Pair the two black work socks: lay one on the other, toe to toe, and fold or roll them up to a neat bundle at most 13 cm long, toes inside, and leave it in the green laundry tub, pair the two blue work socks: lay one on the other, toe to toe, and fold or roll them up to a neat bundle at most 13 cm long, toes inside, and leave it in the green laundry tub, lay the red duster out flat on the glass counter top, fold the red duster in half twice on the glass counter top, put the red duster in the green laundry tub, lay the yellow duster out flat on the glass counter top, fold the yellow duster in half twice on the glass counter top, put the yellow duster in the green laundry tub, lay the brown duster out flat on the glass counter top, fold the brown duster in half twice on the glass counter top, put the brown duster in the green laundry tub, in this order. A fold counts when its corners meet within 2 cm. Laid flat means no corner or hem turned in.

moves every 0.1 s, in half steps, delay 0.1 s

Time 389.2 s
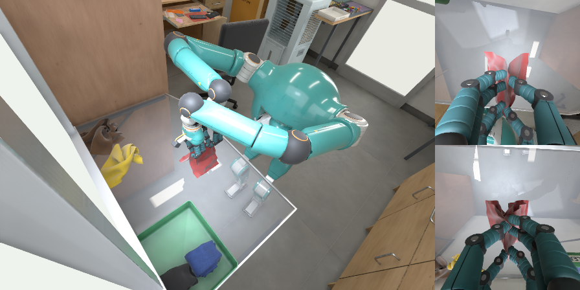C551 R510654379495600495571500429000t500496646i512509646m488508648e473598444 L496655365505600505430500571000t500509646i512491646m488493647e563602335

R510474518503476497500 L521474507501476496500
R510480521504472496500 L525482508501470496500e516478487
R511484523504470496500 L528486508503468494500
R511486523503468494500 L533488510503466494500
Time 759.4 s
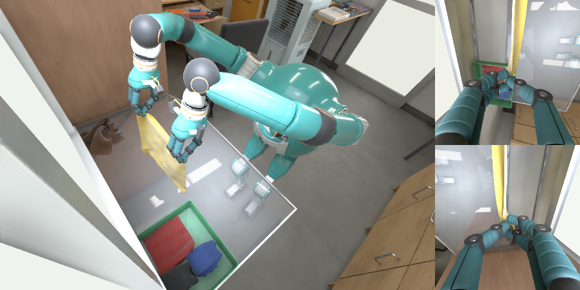C551 R454616373484598488429480432000t500495646i512507647m488496643e477585449 L490616331485598487575520563000t500507645i512494646m488497646e570584337

hold
R500500500
hold
hold
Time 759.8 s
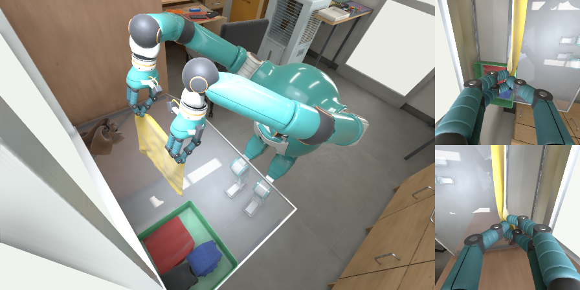C551 R454616373484598487429479432000t500495646i512507647m488496643e477585448 L489616331484598486575521563000t500507645i512494646m488497646e569584338

hold
hold
hold
hold
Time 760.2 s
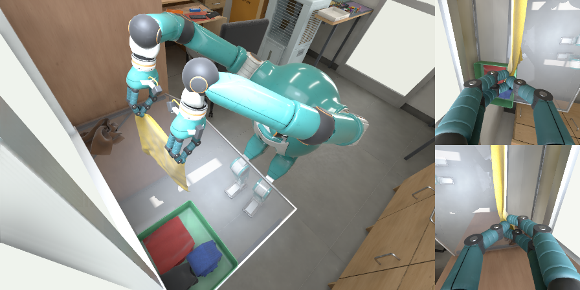C551 R454616373484598487429479432000t500495646i512507647m488496643e477585448 L489616331484598486575521563000t500507645i512494646m488497646e569584338

hold
hold
hold
hold
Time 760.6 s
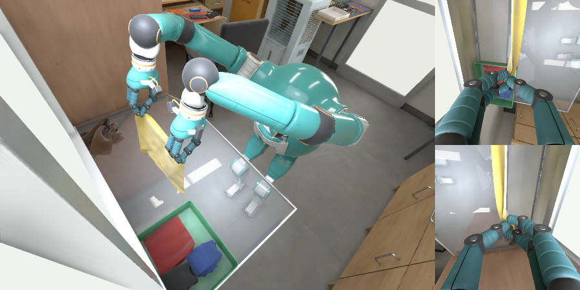C551 R454616373484598487429479432000t500495646i512507647m488496643e477585448 L489616331484598486575521563000t500507645i512494646m488497646e569584338

hold
hold
hold
hold
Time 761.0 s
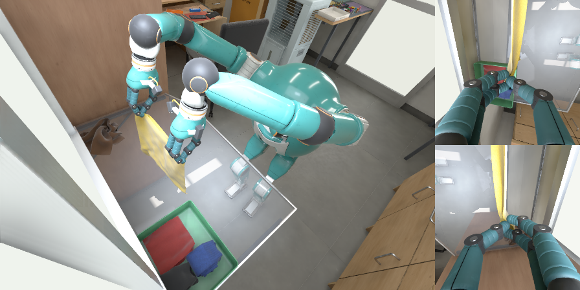C551 R454616373484598487429479432000t500495646i512507647m488496643e477585448 L489616331484598486575521563000t500507645i512494646m488497646e569584338

hold
hold
hold
hold
